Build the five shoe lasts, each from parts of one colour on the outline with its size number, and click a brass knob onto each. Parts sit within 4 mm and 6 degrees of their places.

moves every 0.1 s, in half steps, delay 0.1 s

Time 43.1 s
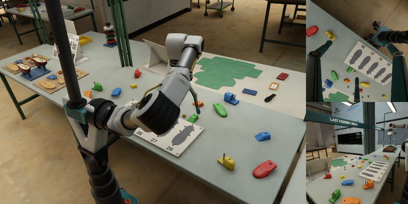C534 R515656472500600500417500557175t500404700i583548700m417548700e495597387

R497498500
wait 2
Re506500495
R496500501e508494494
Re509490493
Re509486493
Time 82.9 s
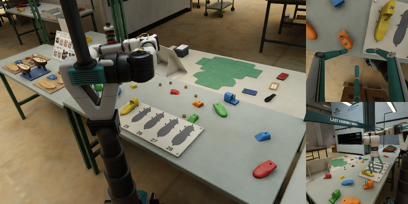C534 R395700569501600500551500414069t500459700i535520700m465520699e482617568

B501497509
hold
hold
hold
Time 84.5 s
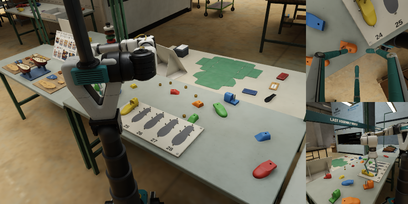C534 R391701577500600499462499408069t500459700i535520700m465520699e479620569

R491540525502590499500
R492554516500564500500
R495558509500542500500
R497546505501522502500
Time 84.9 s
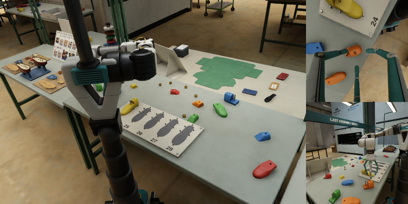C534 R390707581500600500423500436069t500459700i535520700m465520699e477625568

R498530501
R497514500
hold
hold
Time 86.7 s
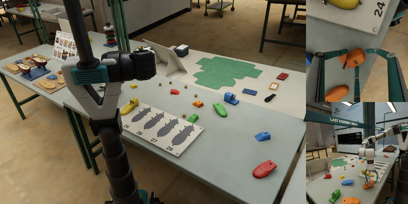C534 R390728581501600500419501441069t500459700i535520700m465520699e475635565

R499504498t500509500i492496500m507496500
Rt500512500i489494500m510494500
Rt500512500i489494500m510494500
Rt500501499i498499499m502499499
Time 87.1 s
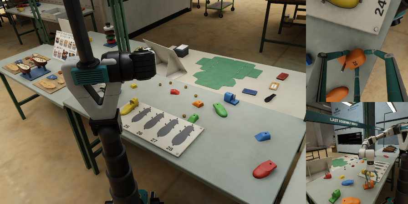C534 R390728581501600500419501441053t500468700i527516701m470517700e475635565

R499500498t500506498i492495497m508495498
Rt500511497i486491495m515491496
Rt500515496i482489494m518489495
Ri483490495
hold
R499496498t500513497m517488495
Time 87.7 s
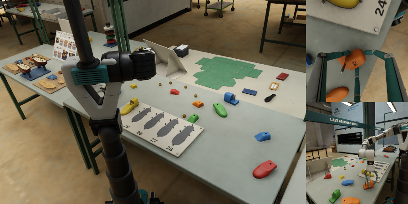C534 R390729581501600500419501441050t500469699i526515699m472517699e475635565

R499490498
R502478499
R515448496500494500500
R535420493500484500500
R570398486500468500500
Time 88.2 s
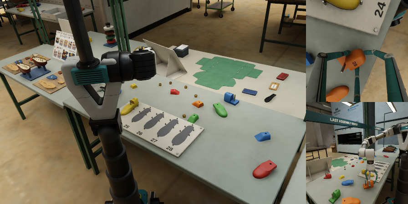C534 R392724581501600500420501440050t500469699i526516699m471517699e478632566

R605396481500454500500
R639416473500438500500
R662444467500428500500
R673472459499422498500
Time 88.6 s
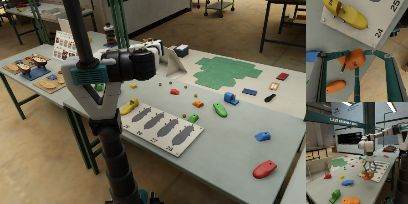C534 R409709579500600501439501421050t500469699i526516699m471517699e501622566

R677486453499422498500i483491496m517487495e672468447
R675494447499422498500e668468432
R674496443499420498500e664466417
R673496439499420498500e665466399
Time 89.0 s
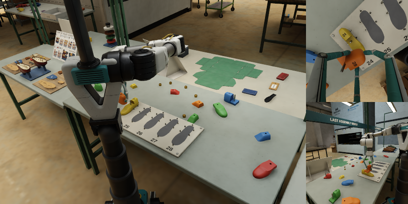C534 R439707571499600501479501402050t500469699i525516699m471516699e529617556

R672496434499420498500e657470382
R668496429499420498500e653468365
R666496423499420498500
R662494419500420500500
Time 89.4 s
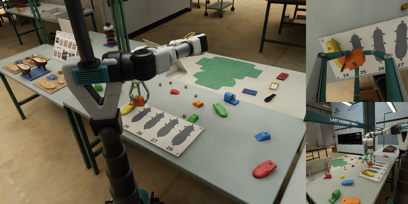C534 R468707561499600501524501403050t500469699i525516699m471516699e554612535

R662496414500418500500
R659496408500418500500i485491496
R657496405499418498500
R653496400499420498500
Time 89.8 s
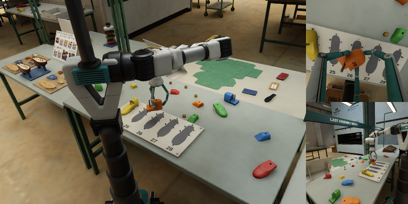C534 R495707547498600501565502424050t500469699i525516699m471516699e572608502

R649496399497420500500
R642500399497424500500
R630508403499428498500e494474294
R604524419499442498500e486482346
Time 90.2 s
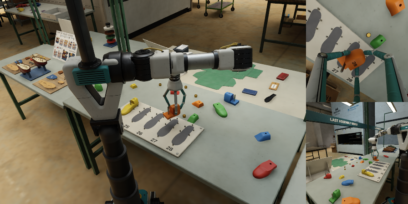C534 R520707531498600499591501459050t500469699i525516699m471516699e576604466

R576542438499456498500
R544554463499472498500
R522560480500484500500
R508546491i486490496
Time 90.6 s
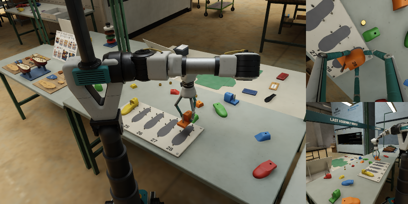C534 R532714521499600499598501482050t500469699i525516699m471516699e575602455

R502530496
hold
hold
hold
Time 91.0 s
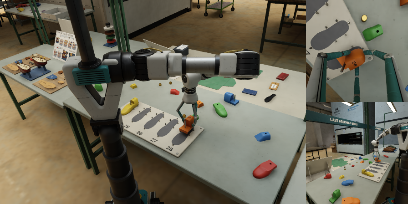C534 R533720520499600499599501484050t500469699i526515699m471516699e575602456

R497498500
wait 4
R496496501
hold
Rt499513497i486491496m518487494
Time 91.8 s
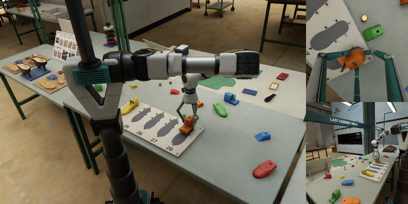C534 R533720520499600499599501484050t500469699i526515699m471516699e575602457

hold
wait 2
R494496499500500497500
R492496499500498497500
R492496499500498497500
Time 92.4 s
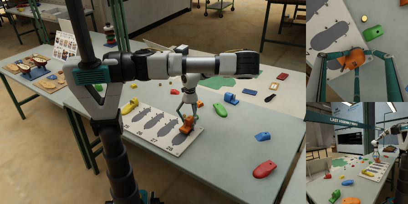C534 R533720521500600499599500484050t500469699i526515699m471516699e575602457

R493498498
R496502498
R496506498
R497510500
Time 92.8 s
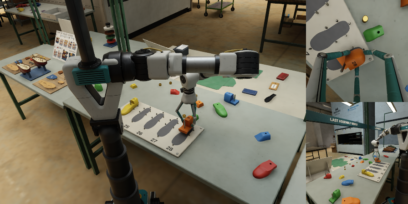C534 R532720520500600499599500485050t500469699i526515699m471516699e575602458

R497510500
R497510500
R497510500
R497510500t499514497i487492496
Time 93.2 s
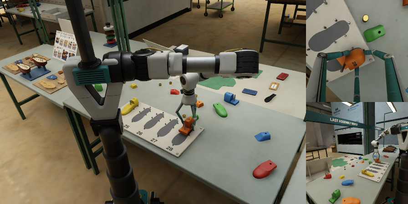C534 R532722521500600499599500485050t500469699i526515699m471516699e576603460

R497510500
R499510498
R498508497
R496508498
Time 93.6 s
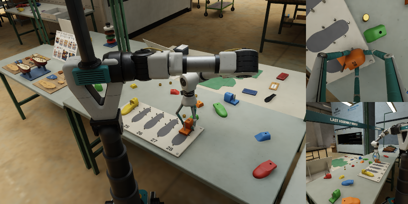C534 R532725521500600499599500485050t500469699i526515699m471516699e576603461

R496506498
R497506500
R497496500
Rt499513498i488492497m517487495
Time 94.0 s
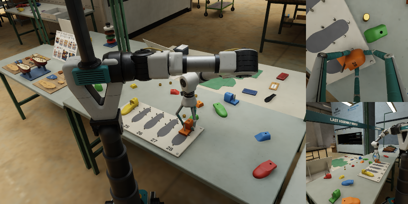C534 R532725521500600499599500485050t500469699i526515699m471516699e576603462

hold
Rt499513497m518486494
hold
hold
Rt499510498i491494498m514490496
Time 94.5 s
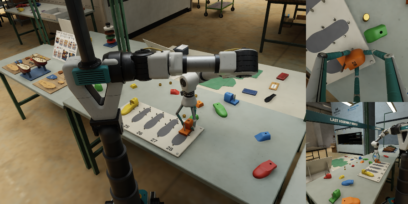C534 R532725521500600499599500485050t500468699i526515699m471516699e576603462

Rt500504499i497498499m505496499
Rt500499500i501500500m499500500
Rt500499500i501501500m499500500
Rt500498500i501501500m499501500
Rt500498500i502501500m498501500
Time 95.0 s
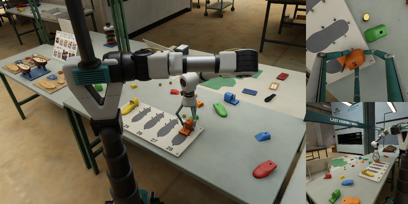C534 R532725521500600499599500485055t500466699i528516699m469518699e576603462

Rt500496500i503502500m497502500
Ri504502500
Ri504502500m499501500
hold
hold
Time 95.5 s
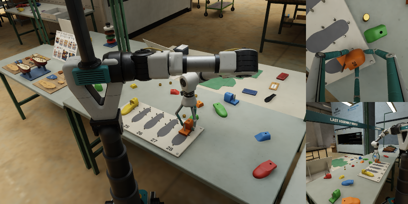C534 R532725521500600499599500485063t500462699i532519699m467519699e576603462

R496492498t500499500
R496480498
R498454497
R499430498t500499500i501501500m499501500
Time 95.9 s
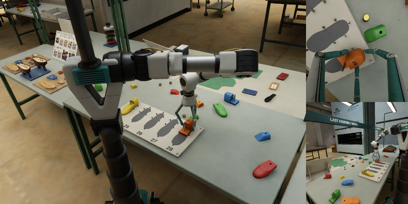C534 R532722521500600499599500485064t500462699i533519699m467519699e576602460

R505422503500502500500
R513430513500504500500
R534454534500510500500
R560474557500516500500e501508502
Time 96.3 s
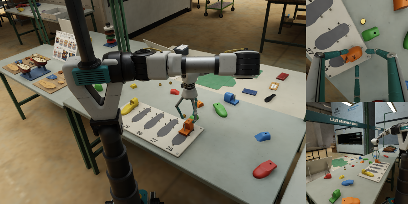C534 R534711523500600499599500483065t500461699i533520699m466520699e574601454

R588488583502522499500
R610494605502528499500
R622496618502532499500
R629496623502534499500
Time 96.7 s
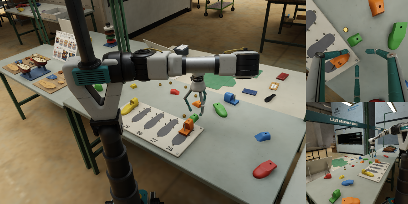C534 R551710538500600499595500469065t500461699i533520699m466520699e576602460

R630496624502534499500
R633496625502534499500
R633496625502534499500
R633496625503534498500
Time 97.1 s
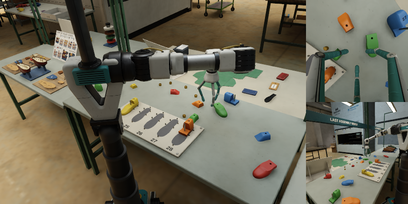C534 R573710559499600499587500451065t500461699i533520699m466520699e577605476

R632496623503534498500
R628496618502532496500e479516633
R614498607502530496500e471520635
R597498592502526496500
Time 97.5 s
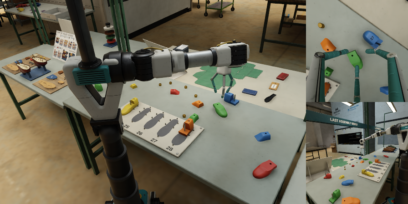C534 R595710579499600499577500436065t500461699i534520699m466520699e574607497

R568506564502518496500
R542512538502512496500
R521510517
R509506505
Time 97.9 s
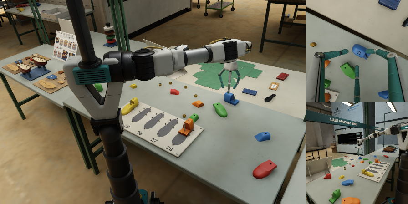C534 R604712588500600499571500429065t500461699i534520699m466520699e570610509

R502502499
R498500497502500499500
hold
hold
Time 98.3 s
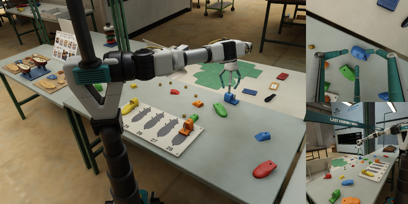C534 R605713588500600500570500429065t500461699i534520699m466520699e570611509

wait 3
R495494494
hold
hold
R496496495
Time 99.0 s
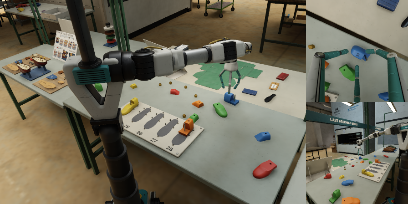C534 R605713588501600500570500429065t500461699i534520699m466520699e570610509

R498496497
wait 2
R496498495
R496502495
R496510495
R498520497
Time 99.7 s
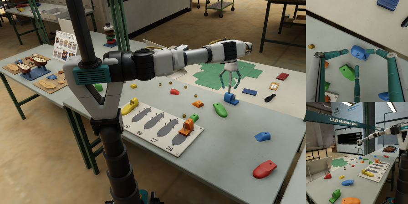C534 R605713588500600500570500429065t500461699i534520699m466520699e570611509

R498534497498500501500
R498544497
R496552498
R498552497
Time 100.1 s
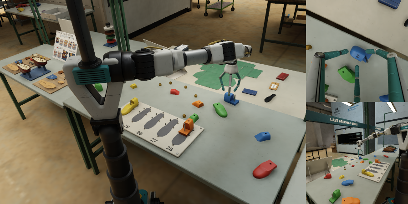C534 R605719588500600499570500429065t500461699i534520699m466520699e568614512

R496546498
R496536495
R495522497
R496510498t500502501i498499501m502499501
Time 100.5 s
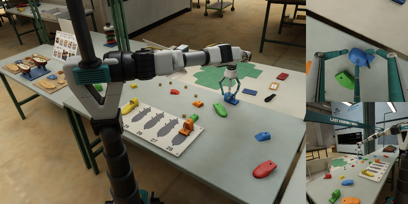C534 R605727588500600499570500429065t500461699i534520699m466520699e566618514

R496502495t500508501i493496501m507496501
Rt500512500i490494500m510494500
Rt500513500i489493500m511494500
R498496497t500502499i497498499m503498499
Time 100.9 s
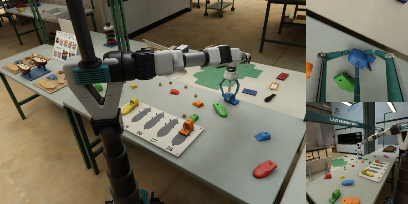C534 R605729588500600500570500429052t500469700i528516700m472517700e566619514

Rt500506498i490494497m510494497
Rt500511496i483491494m517490494
Rt500513496i481491494m519490494
hold
